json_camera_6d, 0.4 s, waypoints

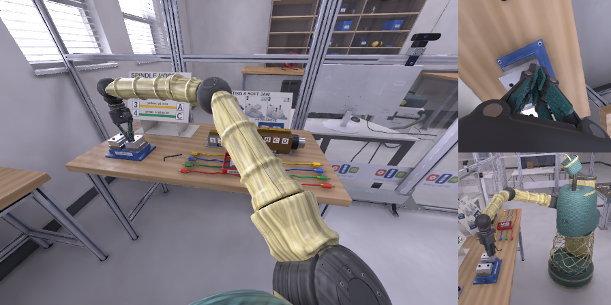R -500 -77 769, 0 83 56, -76 36 -54, 4. Base. Head -42 34. Camera 480, 0 -83 -56
{"arm": {"position": [-0.500, -0.077, 0.769], "rotation": [0.650, 0.425, -0.630, -0.760, 0.360, -0.541], "gripper": 0.004}, "base": [0.000, 0.000, 0.000], "head": [-0.734, 0.593]}

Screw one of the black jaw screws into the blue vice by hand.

{"arm": {"position": [-0.500, -0.077, 0.768], "rotation": [-0.135, 0.558, -0.819, -0.991, -0.077, 0.111], "gripper": 0.000}, "base": [0.000, 0.000, 0.001], "head": [-0.733, 0.593]}
